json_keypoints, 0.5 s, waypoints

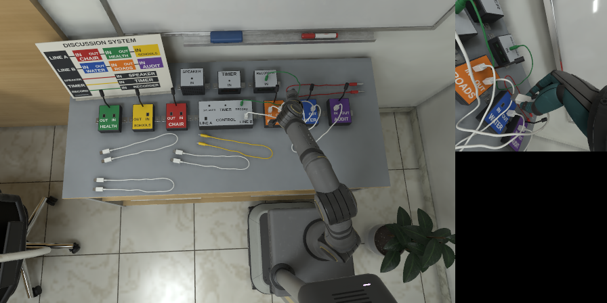R 549 80 163, 2 -43 -90, 100 2 2, 5, tips 13 26 105, 13 49 105, 6 38 53. Base. Camera 113 365 1280, 23 -2 -97, -4 -100 2
{"arm": {"points": [546.4, 131.4, 271.5, 536.7, 79.9, 162.9, 561.8, 80.4, 163.3], "thumb": [12.8, 25.8, 104.7], "index": [13.2, 49.1, 105.5], "middle": [5.7, 38.1, 52.6]}, "base": [0.0, 0.0, 0.000]}

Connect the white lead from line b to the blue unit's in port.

{"arm": {"points": [575.9, 108.9, 174.4, 564.6, 27.6, 86.3, 584.6, 27.1, 86.5], "thumb": [13.9, 38.9, 101.1], "index": [15.1, 36.3, 100.6], "middle": [5.7, 38.1, 53.1]}, "base": [0.0, -0.2, 0.000]}
